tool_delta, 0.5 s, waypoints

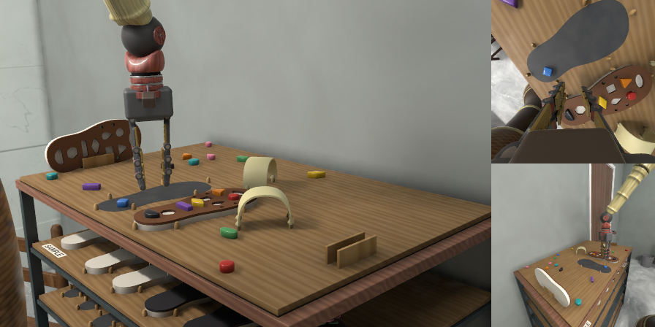R -194 289 1103, 0 100 0, 97 0 23, 34. Base. Camera 369, -1 24 97, 100 3 0

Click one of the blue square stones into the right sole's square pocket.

R538436513501500542500 B500500500
